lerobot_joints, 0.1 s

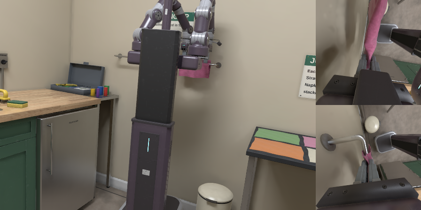R joints 5 8 9 129 0 34 -86, 342 -212 1279, 0 0 -100, -99 15 0, 9. L joints -38 29 -3 111 0 43 -61, 367 -48 1275, 0 0 -100, -99 15 0, 15. Torso joints 984. Base. Camera -1573 -428 1270, 95 27 -18, 29 -95 9
{"right_j1.pos": 4.6, "right_j2.pos": 8.0, "right_j3.pos": 8.5, "right_j4.pos": 129.0, "right_j5.pos": 0.0, "right_j6.pos": 34.5, "right_j7.pos": -86.3, "right_grip.pos": 10, "left_j1.pos": -37.8, "left_j2.pos": 29.1, "left_j3.pos": -3.4, "left_j4.pos": 111.4, "left_j5.pos": -0.1, "left_j6.pos": 42.9, "left_j7.pos": -60.6, "left_grip.pos": 16, "t1.pos": 983.6, "forward.pos": 0.0, "left.pos": 0.0, "turn_left.pos": 0.0}

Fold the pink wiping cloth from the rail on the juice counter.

{"right_j1.pos": 4.6, "right_j2.pos": 7.9, "right_j3.pos": 8.4, "right_j4.pos": 129.0, "right_j5.pos": 0.0, "right_j6.pos": 34.8, "right_j7.pos": -86.3, "right_grip.pos": 8, "left_j1.pos": -37.7, "left_j2.pos": 28.9, "left_j3.pos": -3.6, "left_j4.pos": 111.2, "left_j5.pos": 0.0, "left_j6.pos": 43.6, "left_j7.pos": -60.7, "left_grip.pos": 12, "t1.pos": 983.3, "forward.pos": 0.0, "left.pos": 0.0, "turn_left.pos": 0.0}
